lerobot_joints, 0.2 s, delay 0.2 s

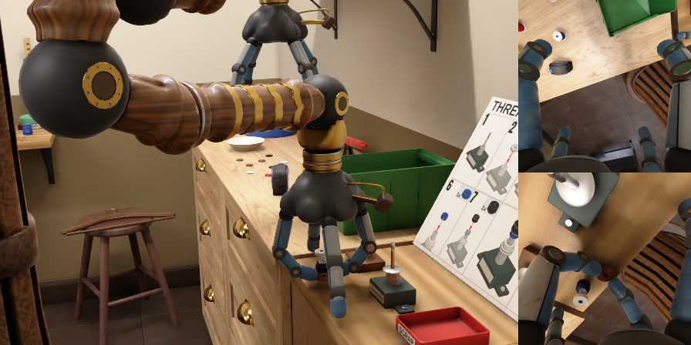R joints -21 -17 11 103 3 -86 -136, 401 -212 15, 0 0 -100, -83 55 0, 21, tips 0 -20 162, 131 0 167, 1 21 164, -129 0 169. L joints -73 41 88 107 -43 -104 63, 586 131 259, 0 0 -100, 0 -100 0, 195, tips 0 110 179, 110 0 179, 0 -110 179, -110 0 179. Torso joints 631. Camera -255 -940 444, 57 78 -25, 80 -60 -4
{"right_j1.pos": -20.7, "right_j2.pos": -17.2, "right_j3.pos": 10.6, "right_j4.pos": 102.8, "right_j5.pos": 2.9, "right_j6.pos": -85.8, "right_j7.pos": -136.1, "right_grip.pos": 11, "right_thumb_x.pos": 0.0, "right_thumb_y.pos": -20.3, "right_thumb_z.pos": 162.5, "right_index_x.pos": 131.2, "right_index_y.pos": 0.1, "right_index_z.pos": 167.1, "right_middle_x.pos": 0.8, "right_middle_y.pos": 20.8, "right_middle_z.pos": 164.1, "right_ring_x.pos": -128.7, "right_ring_y.pos": -0.1, "right_ring_z.pos": 169.3, "left_j1.pos": -72.7, "left_j2.pos": 41.3, "left_j3.pos": 88.1, "left_j4.pos": 106.8, "left_j5.pos": -42.8, "left_j6.pos": -103.7, "left_j7.pos": 62.8, "left_grip.pos": 100, "left_thumb_x.pos": 0.0, "left_thumb_y.pos": 109.7, "left_thumb_z.pos": 178.8, "left_index_x.pos": 109.8, "left_index_y.pos": 0.0, "left_index_z.pos": 178.8, "left_middle_x.pos": 0.0, "left_middle_y.pos": -109.8, "left_middle_z.pos": 178.8, "left_ring_x.pos": -109.8, "left_ring_y.pos": 0.0, "left_ring_z.pos": 178.8, "t1.pos": 631.1}

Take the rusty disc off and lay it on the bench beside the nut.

{"right_j1.pos": -20.8, "right_j2.pos": -16.8, "right_j3.pos": 10.6, "right_j4.pos": 100.8, "right_j5.pos": 2.8, "right_j6.pos": -84.1, "right_j7.pos": -136.1, "right_grip.pos": 3, "right_thumb_x.pos": 0.0, "right_thumb_y.pos": -12.6, "right_thumb_z.pos": 156.8, "right_index_x.pos": 131.7, "right_index_y.pos": 0.1, "right_index_z.pos": 166.8, "right_middle_x.pos": -0.2, "right_middle_y.pos": 11.6, "right_middle_z.pos": 158.0, "right_ring_x.pos": -128.6, "right_ring_y.pos": -0.1, "right_ring_z.pos": 169.4, "left_j1.pos": -72.7, "left_j2.pos": 41.3, "left_j3.pos": 88.1, "left_j4.pos": 106.8, "left_j5.pos": -42.8, "left_j6.pos": -103.7, "left_j7.pos": 62.8, "left_grip.pos": 100, "left_thumb_x.pos": 0.0, "left_thumb_y.pos": 109.7, "left_thumb_z.pos": 178.8, "left_index_x.pos": 109.8, "left_index_y.pos": 0.0, "left_index_z.pos": 178.8, "left_middle_x.pos": 0.0, "left_middle_y.pos": -109.8, "left_middle_z.pos": 178.8, "left_ring_x.pos": -109.8, "left_ring_y.pos": 0.0, "left_ring_z.pos": 178.8, "t1.pos": 631.1}
